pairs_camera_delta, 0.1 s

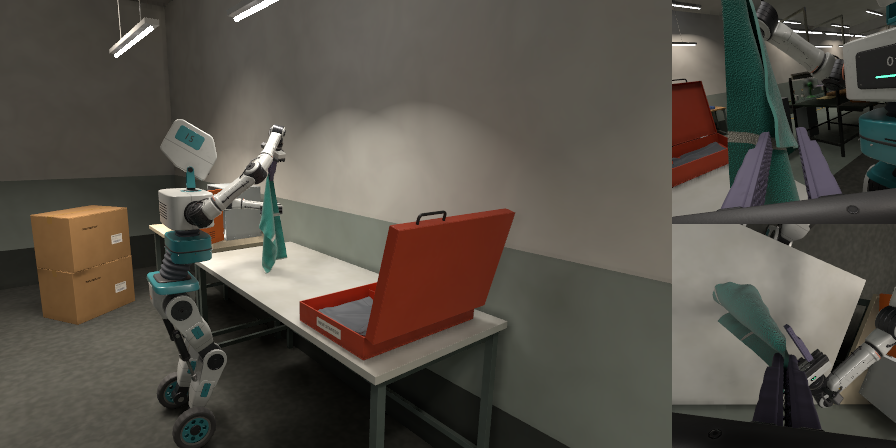R -347 -245 2269, -22 85 48, -66 -49 57, 3. L -385 -62 2378, -5 15 -99, -100 -2 5, 30. Base. Camera 1512, 1 -98 -19

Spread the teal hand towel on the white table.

R: position x=+0 y=+0 z=+0 rotation rx=+0.0 ry=-0.1 rz=-0.1 grip=-3 | L: position x=-3 y=+2 z=-10 rotation rx=-0.3 ry=+0.9 rz=+0.1 | base forward=+0 left=+0 turn_left=+0.0
